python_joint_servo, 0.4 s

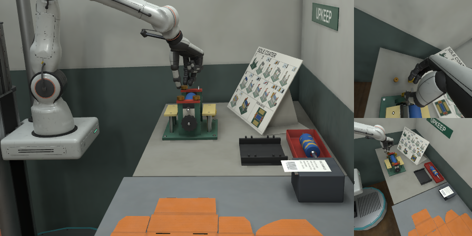R joints -7 2 113 24 56 -90, 548 174 166, 0 -1 -100, 52 86 -1, 38, tips 23 35 177, 34 94 178, 9 94 178, -14 57 94, -30 55 85. Torso joints 441. Base. Camera 670 -1569 532, -9 96 -28, 100 8 -5
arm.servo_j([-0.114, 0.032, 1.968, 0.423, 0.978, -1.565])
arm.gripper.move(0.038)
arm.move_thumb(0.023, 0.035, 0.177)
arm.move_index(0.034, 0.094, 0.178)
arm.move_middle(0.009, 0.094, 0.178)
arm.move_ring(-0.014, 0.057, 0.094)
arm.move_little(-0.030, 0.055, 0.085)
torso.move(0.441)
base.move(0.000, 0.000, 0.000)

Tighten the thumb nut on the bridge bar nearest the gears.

arm.servo_j([-0.093, 0.113, 1.874, 0.420, 1.002, -1.588])
arm.gripper.move(0.031)
arm.move_thumb(0.020, 0.042, 0.176)
arm.move_ring(-0.014, 0.057, 0.093)
arm.move_little(-0.030, 0.055, 0.084)
